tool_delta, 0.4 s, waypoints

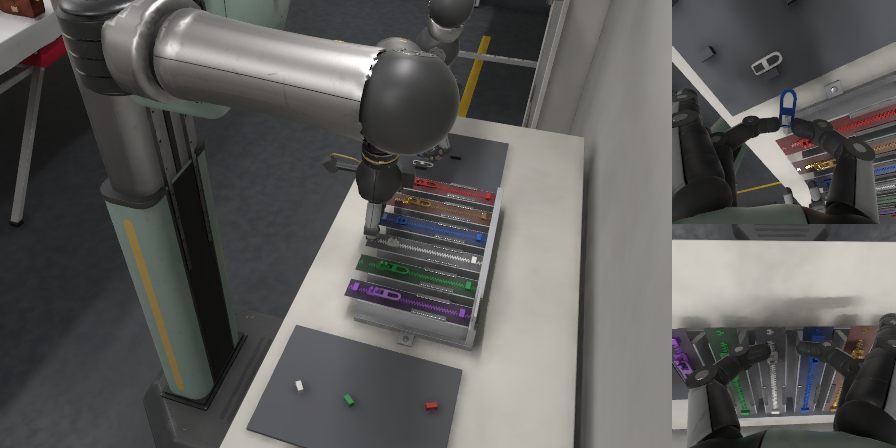R 71 693 760, 1 100 4, 24 -4 97, 25, tips 0 -23 129, 23 99 132, 0 20 131, -23 99 132. L 169 688 966, -3 100 4, 65 4 -76, 10, tips 0 17 129, 23 -94 137, 0 -11 131, -23 -91 137. Base. Camera 761, 0 67 74, 100 0 0

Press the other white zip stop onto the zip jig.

R520387495500501478502t500499500i500504496m500501500r500504497 L422555497500502561490t500497499i500500500m500503498r500500500 B500500500
